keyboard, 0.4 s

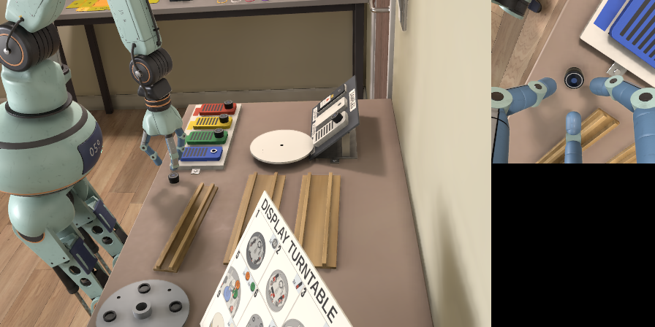R -260 739 1234, 0 100 0, 100 0 -9, 41, tips 0 -28 146, 25 14 147, -24 15 146. Base. Camera 803, -5 53 85, 100 10 0

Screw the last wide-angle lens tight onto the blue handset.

> f13 q13
